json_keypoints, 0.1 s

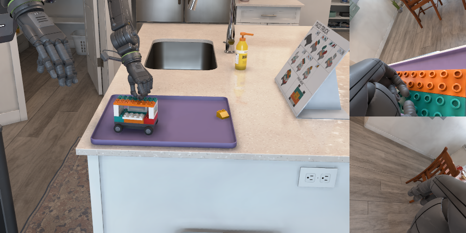R 573 -84 339, 0 0 -100, 100 0 0, 81, tips 13 -10 103, 18 89 104, 3 90 105, -11 90 102, -24 88 86. L 343 364 98, 1 0 -100, -97 24 -1, 1, tips 14 -29 88, 16 -49 88, 5 -36 63, -8 -34 56, -18 -33 50. Base. Camera 1247 -535 588, -59 70 -40, 76 64 1
{"right": {"points": [573.1, -83.7, 459.1, 522.8, -83.7, 339.1, 623.4, -83.7, 339.1], "thumb": [12.6, -10.4, 103.3], "index": [17.7, 89.0, 104.3], "middle": [3.3, 89.6, 105.3], "ring": [-10.5, 89.9, 102.2], "little": [-23.7, 87.8, 85.8]}, "left": {"points": [341.8, 364.1, 218.4, 332.3, 366.4, 98.3, 352.7, 361.3, 98.4], "thumb": [14.0, -28.9, 87.7], "index": [15.8, -48.7, 88.4], "middle": [5.4, -36.4, 62.6], "ring": [-8.4, -33.6, 55.6], "little": [-18.0, -32.6, 50.5]}, "base": [0.0, 0.0, 0.000]}

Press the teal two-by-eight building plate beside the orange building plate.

{"right": {"points": [575.6, -82.4, 458.6, 525.1, -82.6, 338.7, 625.7, -82.6, 338.5]}, "left": {"points": [343.5, 366.3, 218.9, 332.0, 369.0, 99.0, 354.1, 363.5, 98.9], "thumb": [13.7, -28.0, 91.2], "index": [15.2, -51.0, 92.0], "middle": [5.3, -36.5, 62.8], "ring": [-8.5, -33.7, 55.1], "little": [-17.2, -32.6, 50.2]}, "base": [0.1, -0.2, 0.000]}
